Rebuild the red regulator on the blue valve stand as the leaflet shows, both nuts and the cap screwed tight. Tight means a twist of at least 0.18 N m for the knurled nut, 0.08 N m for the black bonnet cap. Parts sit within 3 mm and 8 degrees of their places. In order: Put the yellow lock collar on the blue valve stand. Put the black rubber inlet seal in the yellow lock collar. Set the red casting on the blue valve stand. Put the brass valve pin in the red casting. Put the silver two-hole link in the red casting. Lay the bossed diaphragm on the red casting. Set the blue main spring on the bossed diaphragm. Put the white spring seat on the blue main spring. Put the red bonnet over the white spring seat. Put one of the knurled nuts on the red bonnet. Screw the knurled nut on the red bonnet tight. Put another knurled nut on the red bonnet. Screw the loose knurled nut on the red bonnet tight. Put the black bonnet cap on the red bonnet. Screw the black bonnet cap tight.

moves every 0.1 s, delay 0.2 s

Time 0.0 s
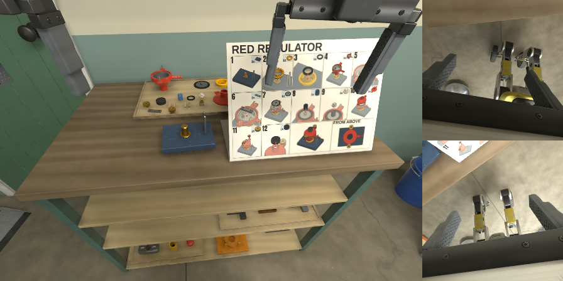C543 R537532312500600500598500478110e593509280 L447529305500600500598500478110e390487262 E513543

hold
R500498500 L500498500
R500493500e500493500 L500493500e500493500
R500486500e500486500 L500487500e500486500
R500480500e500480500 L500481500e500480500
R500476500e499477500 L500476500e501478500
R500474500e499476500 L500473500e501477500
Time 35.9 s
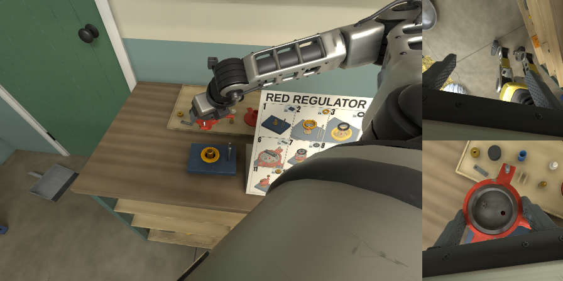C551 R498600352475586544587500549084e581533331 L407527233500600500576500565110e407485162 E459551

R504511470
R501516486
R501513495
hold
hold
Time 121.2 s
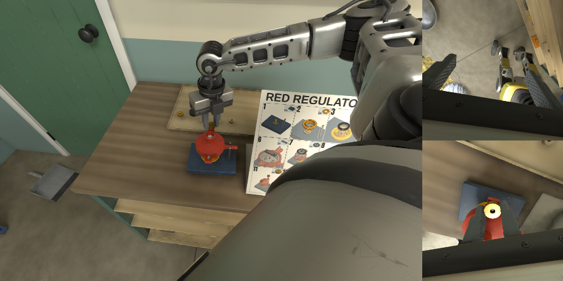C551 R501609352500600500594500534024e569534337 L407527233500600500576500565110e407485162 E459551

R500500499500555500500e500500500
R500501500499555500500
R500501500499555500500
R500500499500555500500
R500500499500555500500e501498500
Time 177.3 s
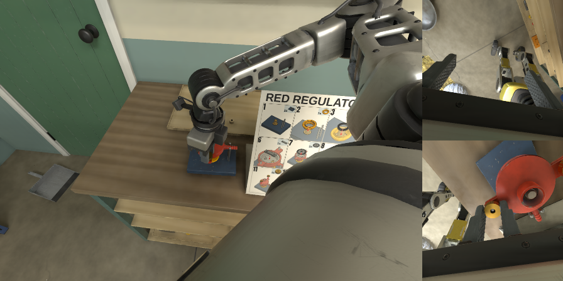C551 R498609324500600500549500587024e566533338 L407527233500600500576500565110e407485162 E459551

R500500499500556500500
R500500499500556500500
R500500499499556500500
R500500500499556500500
R500500499499556500500e501500500
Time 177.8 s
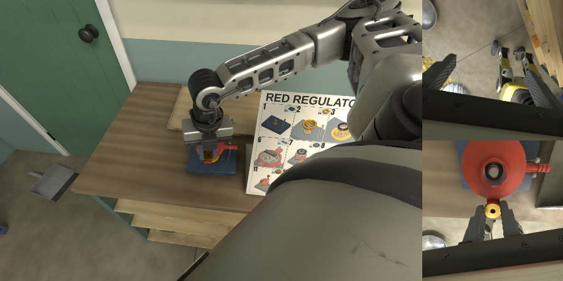C551 R499609324500600501600500506024e566534338 L407527233500600500576500565110e407485162 E459551

R500500499500556500500
R499500499500556500500
R499500500500556500500
R499500500499556500500
R499500500500556500500
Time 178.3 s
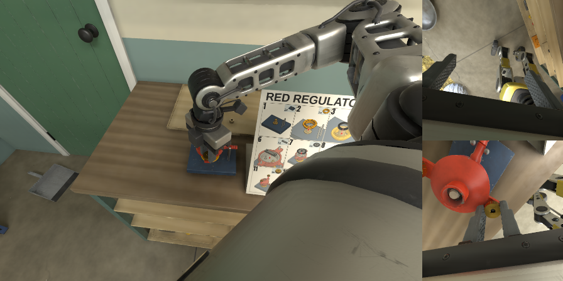C551 R499609324500600500556500417024e567535338 L407526233500600500576500565110e407484162 E459551

R499500500500556500500e500501500
R499500500500556500500
R499500500500556501500
R499501500500556501500
R499501500500556500500e501501500
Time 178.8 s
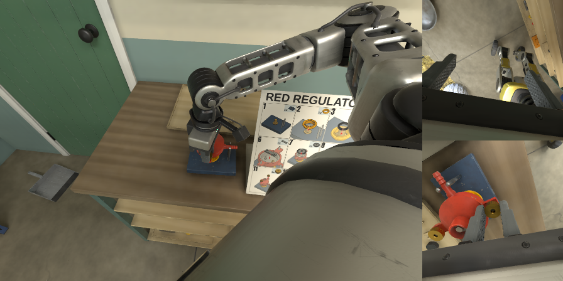C551 R499609324500600500458500409024e567537338 L407526233500600500576500565110e407484162 E459551

R500501500500557500500
R500501500500557500500
R500501500500556500500
R500501500500550500500
R500501500500540500500
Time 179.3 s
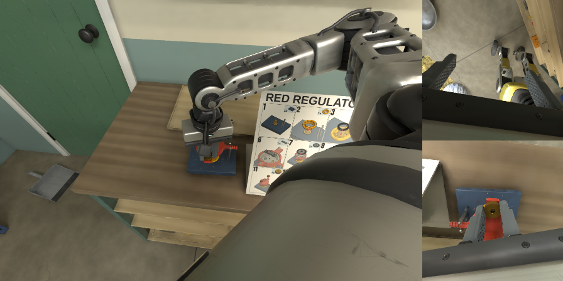C551 R499609324500600500401500490024e568539337 L407527233500600500576500565110e407485162 E459551

R500501500500526501500
R500501500500513500500
hold
R500500500
R500500500500500500515
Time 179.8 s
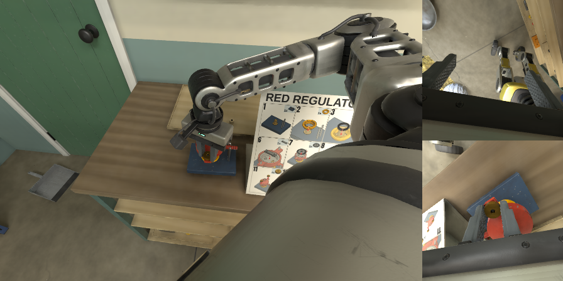C551 R498609324500600500412500547024e568540337 L407527233500600500576500565110e407485162 E459551

R500500500500500500510
hold
hold
hold
R500500500500494500500e500496501
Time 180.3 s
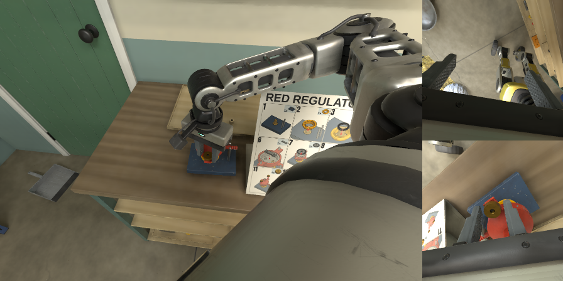C551 R498609324500600500412500548034e568540337 L407527233500600500576500565110e407485162 E459551

R500500500500485500500
R500500500500474500500
R500500500500465500500
R500500500500465500500
R500500500500471500500
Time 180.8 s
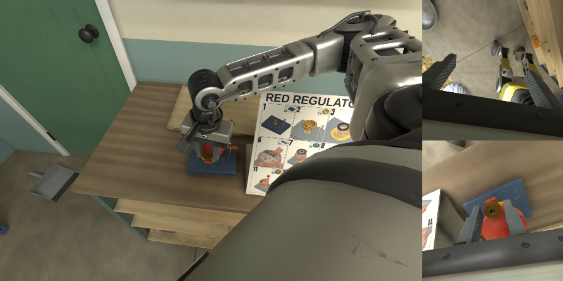C551 R498609324500600500402500522034e568539337 L407527233500600500576500565110e407485162 E459551

R500500500500482500500
R500500500500492500500
hold
hold
R500500500500501500466
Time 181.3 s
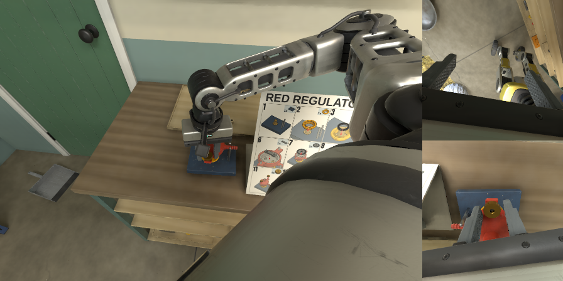C551 R498609324500600500401500485034e568539337 L407527233500600500576500565110e407485162 E459551

hold
hold
hold
R500500500500503500500
R500500500500513500500
R500500500500524500500
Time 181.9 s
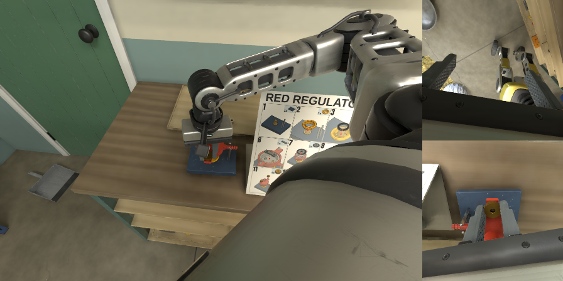C551 R498609324500600500401500486024e568539337 L407527233500600500576500565110e407485162 E459551

R500500500500529500500e499500500
R500500500500526500500
R500501500500517500500
R500501500500508500500
hold
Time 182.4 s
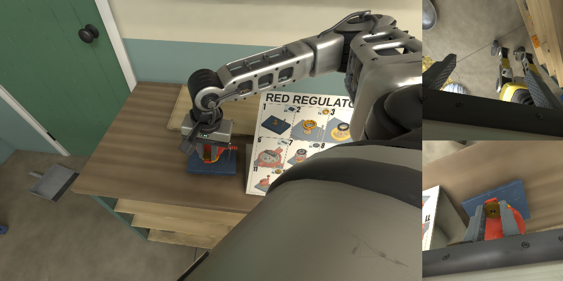C551 R498609324500600500403500525023e568539337 L407527233500600500576500565110e407485162 E459551

hold
R500501500500507500500
R500501500500511500500
hold
R501501501499504500500
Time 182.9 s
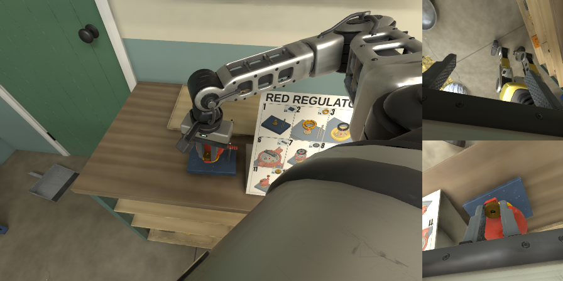C551 R498609324500600500405500532023e568540337 L407527233500600500576500565110e407485162 E459551

hold
R501501501500502500500
hold
hold
R500501500500501500519
hold
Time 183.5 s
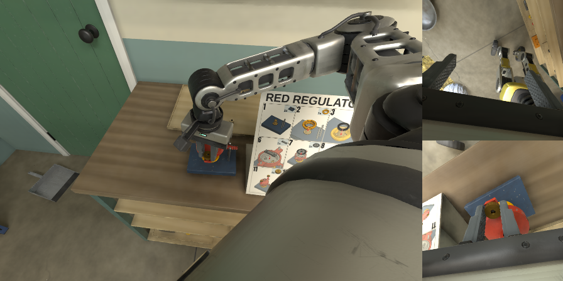C551 R498609324500600500407500536024e568540337 L407527233500600500576500565110e407485162 E459551

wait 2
R500500500
hold
R500497500
R500485501
R499472505
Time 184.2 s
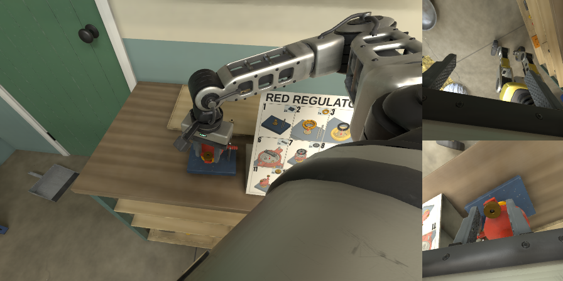C551 R498609324500600500407500537043e568540337 L407527233500600500576500565110e407485162 E459551

R496467519501500499500
R493470535502499499500
R490479548503498499500e492490504
R489489554503497499500e488493505
R489497556503497499500e483496506
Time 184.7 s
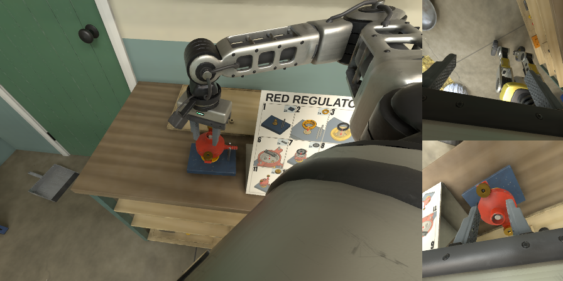C551 R496595334500600502407500536043e567534338 L407527233500600500576500565110e407485162 E459551

R489503556503498499500
R489510556504498499500
R489515555504498499500
R489521553504498499500
R489525551504498499500
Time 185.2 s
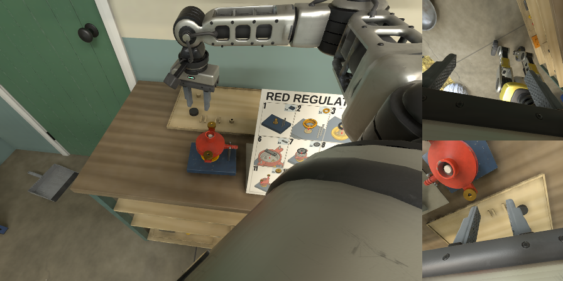C551 R491594361502600506405500532043e560533340 L407526233500600500576500565110e407484162 E459551

R490531548504498499500
R491535544504498499500
R493540535503498499500
R495543524
R498539513
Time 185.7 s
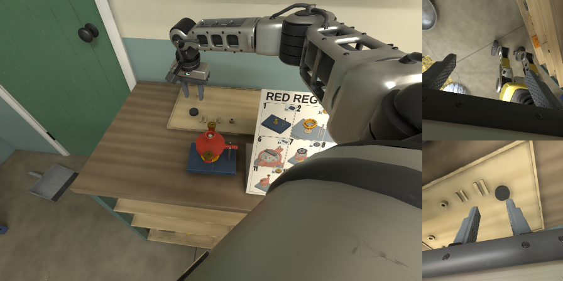C551 R486608387504599512404500529043e542539342 L407526233500600500576500565110e407484162 E459551

R499530505
R500517501
hold
hold
hold
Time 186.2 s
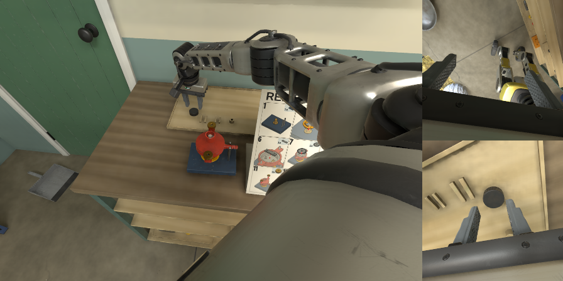C551 R484625394504599513404500528043e531548339 L407526233500600500576500565110e407484162 E459551

hold
R498509499500499500500
R497517499501498501500
R497518499
R499513500500500500500
R500508499
